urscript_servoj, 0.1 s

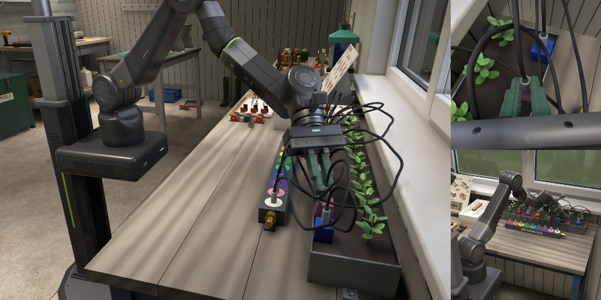R joints 18 56 68 -60 38 92, 717 -370 964, 29 -66 -69, -91 -41 0, 11. Torso joints 453. Base. Camera 678 -957 1278, -24 89 -39, 97 25 -1
servoj([0.3100, 0.9801, 1.1820, -1.0496, 0.6672, 1.6033])
rq_move(230)
set_torso([0.453])
set_base([0.000, 0.000, 0.0000])

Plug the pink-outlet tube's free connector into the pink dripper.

servoj([0.3144, 1.0077, 1.1822, -1.0508, 0.6505, 1.6143])
rq_move(255)
set_torso([0.452])
set_base([0.000, 0.000, 0.0001])
